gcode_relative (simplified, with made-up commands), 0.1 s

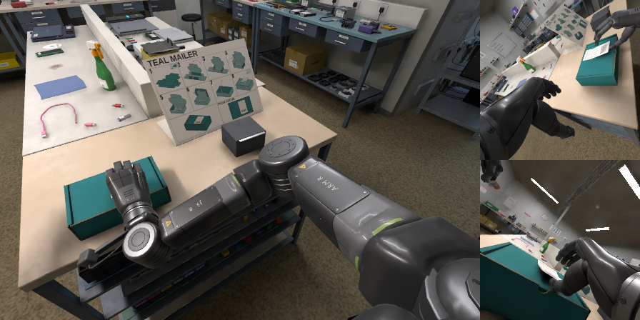R 556 49 101, 81 6 -59, 59 5 81, 39, tips 15 16 123, 22 70 125, 4 70 125, -12 70 122, -27 72 110. L 568 344 170, 13 -12 -98, -70 70 -17, 83, tips 15 2 125, 21 -96 126, 4 -95 125, -12 -96 122, -27 -95 107. Base. Head -27 42. Camera 76 -35 546, 65 -34 -68, -45 -89 1

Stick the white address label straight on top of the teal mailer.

T1 G91 G1 X-0.8 Y0.0 Z0.1 A0.0 B0.0 C0.0 S37.1
T1 M100 (thumb) 0.0 1.4 0.1
T2 G91 G1 X0.0 Y0.0 Z0.0 A0.0 B0.0 C0.0 S83.3
